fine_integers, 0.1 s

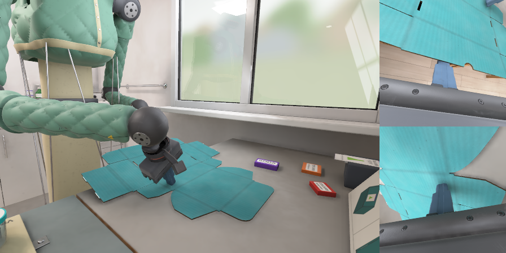R 693 -4 757, -18 50 -85, 1 -86 -51, 0. L 430 134 784, 68 -17 -72, 1 -97 24, 0. Base. Camera 1059 -353 1004, -64 75 -17, 76 65 2
69281,-381,75673,-26010,-806,2330,0,42986,13444,78446,27190,1421,10574,0,0,0,0

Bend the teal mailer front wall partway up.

69291,-501,75226,-26091,-757,2298,27,44647,13515,83464,27282,1371,10157,22,5,-1,0
